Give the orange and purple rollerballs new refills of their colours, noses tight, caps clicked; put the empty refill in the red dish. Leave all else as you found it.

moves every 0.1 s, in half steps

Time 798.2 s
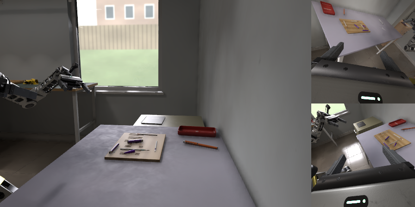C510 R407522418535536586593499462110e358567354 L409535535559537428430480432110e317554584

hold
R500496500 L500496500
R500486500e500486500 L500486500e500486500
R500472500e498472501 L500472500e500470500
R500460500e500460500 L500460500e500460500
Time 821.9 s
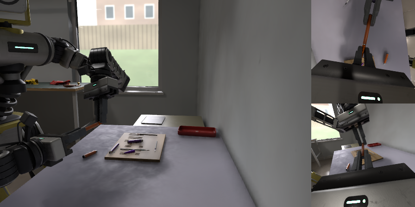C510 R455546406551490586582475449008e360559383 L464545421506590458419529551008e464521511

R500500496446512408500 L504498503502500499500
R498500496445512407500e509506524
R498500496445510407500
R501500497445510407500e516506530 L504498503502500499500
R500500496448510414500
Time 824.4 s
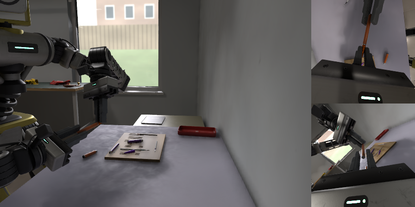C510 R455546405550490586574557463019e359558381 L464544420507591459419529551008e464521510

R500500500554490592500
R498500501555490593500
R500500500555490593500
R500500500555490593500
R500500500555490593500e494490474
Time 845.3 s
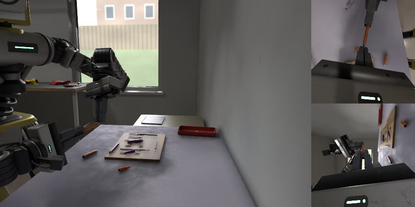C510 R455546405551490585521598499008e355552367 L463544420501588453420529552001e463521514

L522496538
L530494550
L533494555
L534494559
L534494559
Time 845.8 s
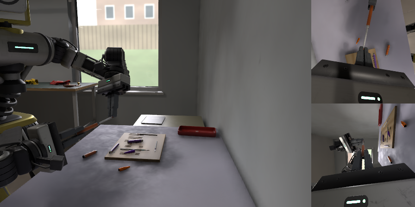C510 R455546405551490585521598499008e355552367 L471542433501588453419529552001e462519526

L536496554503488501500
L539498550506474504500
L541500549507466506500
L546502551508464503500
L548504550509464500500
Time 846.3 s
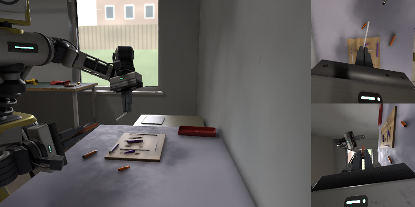C510 R455546405551490585521598499008e355552367 L482542448509590458409524534001e460516536

L550504550508464498500
L549506548505462497500
L549506548505462497500
L549508548505464496500
L551508547504464494500
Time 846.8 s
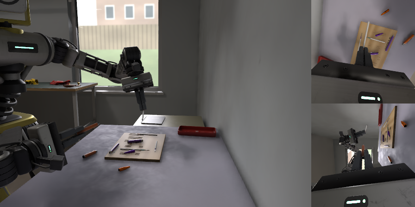C510 R455546405551490585521598499008e355552367 L496543461523592469403525502001e458514542

L551508547504462494500
L551508547502462495500
L551510547497464495500
L551510547496464495500
L551510547495464498500
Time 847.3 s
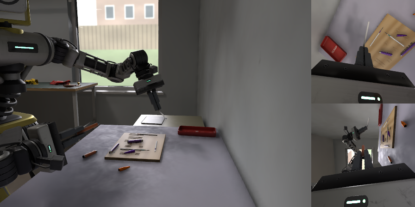C510 R455546405551490585521598499008e355552367 L509546474537591479410529469001e455514546

L553510546493462499500
L552512544491464500500
L550514545489464501500
L550514545487464501500
L549516543487466501500
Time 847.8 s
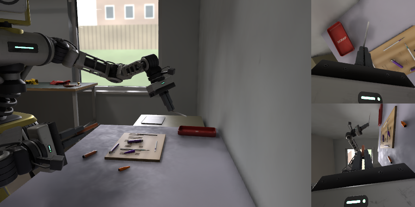C510 R455546405551490585521598499008e355552367 L524549486542590485426524437001e454514548

L549518543486466504500
L548520541486466504500
L548522541486466504500
L548522541486466502500
L547526540486466502500
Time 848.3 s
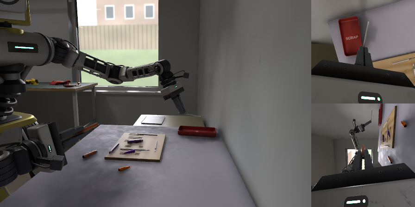C510 R455546405551490585521598499008e355552367 L537555498543589487449512415001e455516546

L545532539486466502500
L541538536487466500500
L534542530488468499500
L522540518492476497500
L511532508496484497500
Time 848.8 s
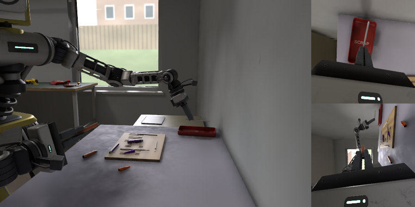C510 R455546405551490585521598499008e355552367 L547565506546588489476501403001e456519542

L501518502499492498500
L500506500
hold
hold
L496516502
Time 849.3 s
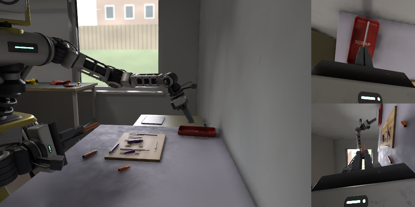C510 R455546405551490585521598499008e355552367 L547568506547588491480500402001e455520541

L493532503498500501500
L493540503
L496536502
L498530501
L500526500500500500511
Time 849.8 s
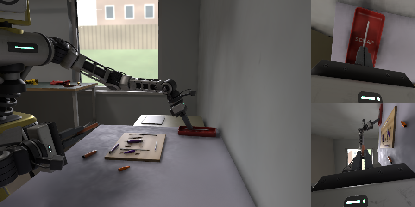C510 R455546405551490585521598499008e355552367 L546577507547588490480499402001e454523541

L499514498
L500504500
hold
hold
L500500500
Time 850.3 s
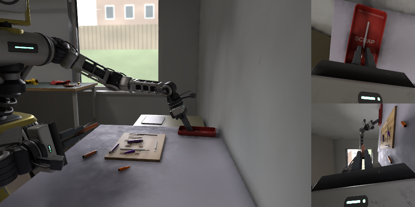C510 R455546405551490585521598499008e355552367 L546579507547588490480499402012e454523540

hold
hold
L500480500
L497458499500500500514
L488436497
L472426493503498501500
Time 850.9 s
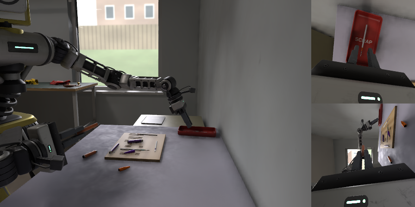C510 R455546405551490585521598499008e355552367 L545571507547588490480499402026e454521543

L449432486e483490534
L426446479503498501500
L414464476
L409474476504500503500
L407484475
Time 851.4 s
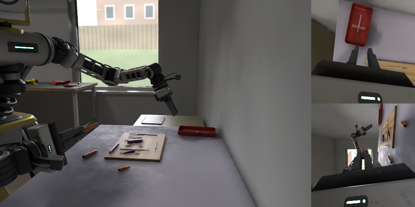C510 R455546405551490585521598499008e355552367 L525557502547588493481502402026e447518554

L404492474500500504500
L403502473499500507500
L405512472498500510500
L413528475497500508500
L425542478499500507500
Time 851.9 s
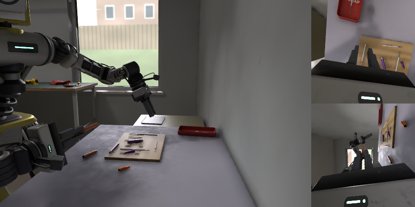C510 R455546405551490585521598499008e355552367 L500558495542590492481501402026e440518560

L454546486
L480540494499500503500
L495524498
hold
hold
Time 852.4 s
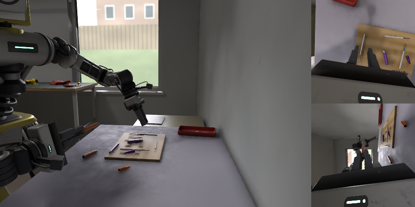C510 R455546405551490585521598499008e355552367 L494566493540591492481500402026e438520561

hold
L504518500500500500492
L507536501500502500500
L507544501
L509542500
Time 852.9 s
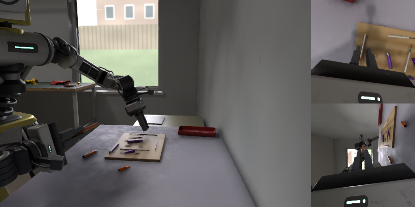C510 R455546405551490585521598499008e355552367 L495573493540591492480500402018e437522560

L509534500
L504524500
hold
L500504500
L500502500500500500481
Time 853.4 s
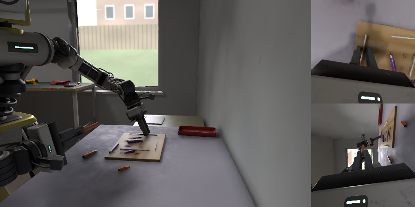C510 R455546405551490585521598499008e355552367 L496577493540591492480500402018e437524559

hold
hold
hold
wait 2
L500480500503504501500
L498458496504510500500
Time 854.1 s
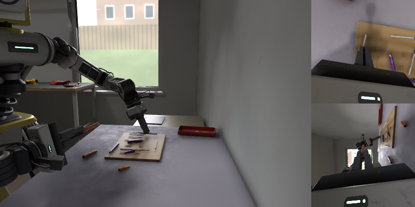C510 R455546405551490585521598499008e355552367 L496575493540591492478501402004e437524559

L495438485511528499500
L487430468515548499500
L481432451519558498500
L478440440517558494500
L475446432517558494500
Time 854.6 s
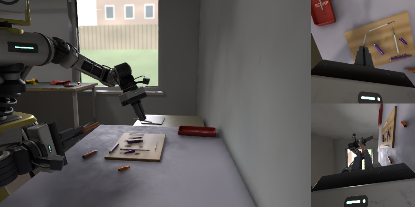C510 R455546405551490585521598499008e355552367 L492557481538592487438516424004e444520555

L474452430519558493500
L470456428519558493500
L470460426519558493500
L469464424518558496500
L469468424519558498500
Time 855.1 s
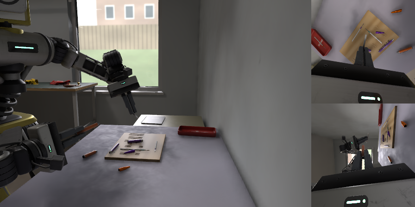C510 R455546405551490585521598499008e355552367 L484546461535592484409530471004e456519540

L467470425520558500500
L464474424520558500500e543468427
L463478422518560500500e539456428
L463480422518560500500e535450428
L462484425515558499500e527454430
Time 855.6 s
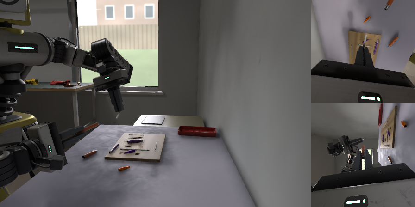C510 R455546405551490585521598499008e355552367 L474540440526595484409530530004e467510520

L462490429513552499500e517468432
L469498444508536498500
L477502460504520498500
R500500500 L488502479
hold
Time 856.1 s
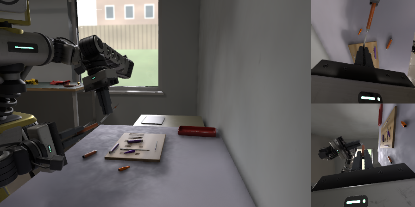C510 R455546405551490585521598499008e355552367 L468539429524596483420529552004e469506507

L500500500498500501500
hold
hold
L497502495500502500500
L496504491
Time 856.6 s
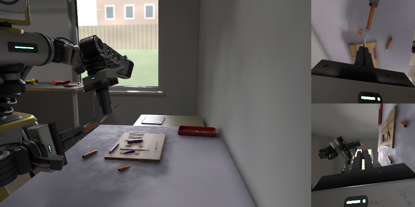C510 R455546405551490585521598499008e355552367 L467540428523596482420529552004e469506507

L497504493
L498502496
L496498497
hold
L498498496
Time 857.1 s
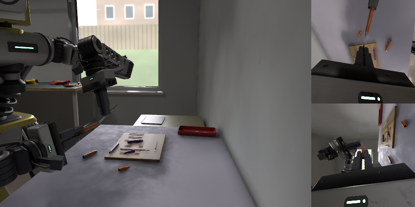C510 R455546405551490585521598499008e355552367 L466540427523596482420529553004e469506505

L498498496
L499500498494504505500
L502504499485506509500
L502510499478508515500
L500512496478508515500
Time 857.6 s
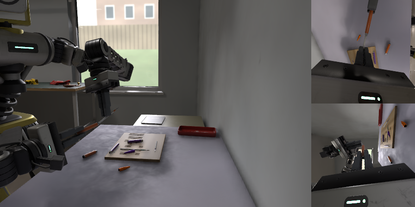C510 R455546405551490585521598499008e355552367 L467541427514594470420529553004e468509511

L499512494478508515500
L500512496480508514500
L501508497486504509500
hold
hold
hold
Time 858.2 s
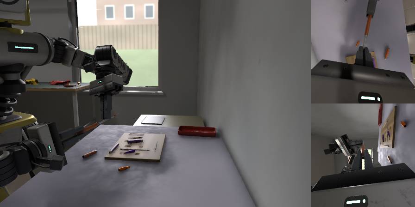C510 R455546405551490585521598499008e355552367 L467543426506591459420529552004e466514518

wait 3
L500502500
hold
hold
L492502488
L484504476
L482504471
L484502476
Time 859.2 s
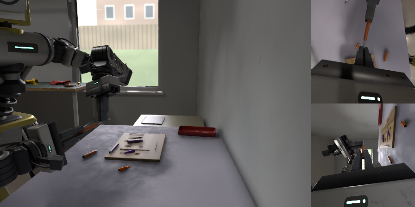C510 R455546405551490585521598499008e355552367 L464544422506591459420529553004e466514513

L491502486
hold
hold
hold
L500500500500502500510
hold
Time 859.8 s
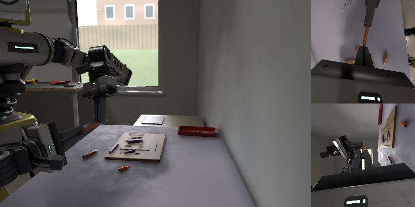C510 R455546405551490585521598499008e355552367 L463544420506591459420529553009e466514512

L500500500500500500500
hold
L503500505
L509498515
L514498524
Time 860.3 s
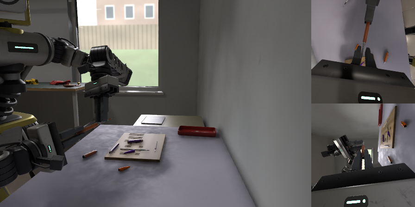C510 R455546405551490585521598499008e355552367 L464544422506591459420529553014e466514513

L517498527
L517498527500498500500
L516498524
L510498517
hold
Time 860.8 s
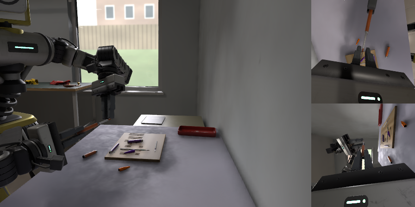C510 R455546405551490585521598499008e355552367 L468543428506591459420529552014e466513520

hold
L500500500500500500486
hold
hold
hold
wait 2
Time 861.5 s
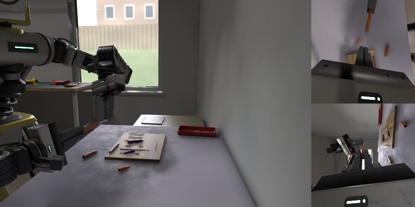C510 R455546405551490585521598499008e355552367 L468543428506591459420529552001e466513520

L491502485
L481504469
L479504464
L481504469
L489502481
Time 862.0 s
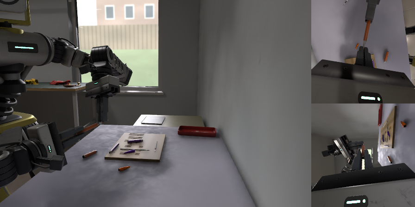C510 R455546405551490585521598499008e355552367 L464544421506591459420529552002e466514513

hold
hold
hold
L500500500500500500520
hold
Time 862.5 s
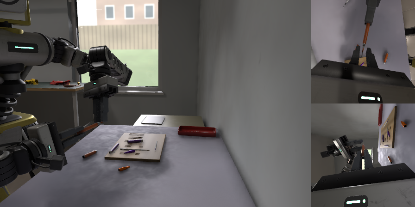C510 R455546405551490585521598499008e355552367 L464544421506591459420529552022e466514512

hold
hold
L497490504
L494470507501502502500
L510458522504506500510
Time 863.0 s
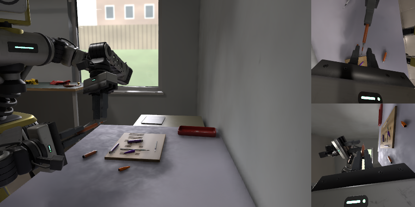C510 R455546405551490585521598499008e355552367 L463540422505591459420528553022e467513512

L541458545507510497500
L569478554509510496500
L584510542508512494500
L577544517510514498500
L553572486511514508500
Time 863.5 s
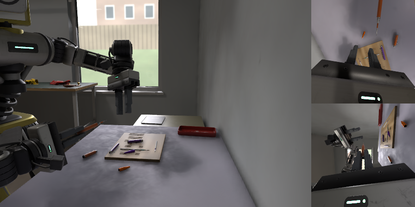C510 R455546405551490585521598499008e355552367 L481542431503594466428525564032e468508519

L527582463507516519500
L506580457506516528500
L495574456504516531500
L488572455503516530500
L487568464503514525500
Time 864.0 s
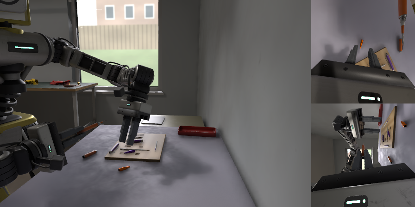C510 R455546405551490585521598499008e355552367 L481563419474593473435504576032e466515502

L492554479502508514500
L497536493501504506500
L499516498
hold
hold
hold
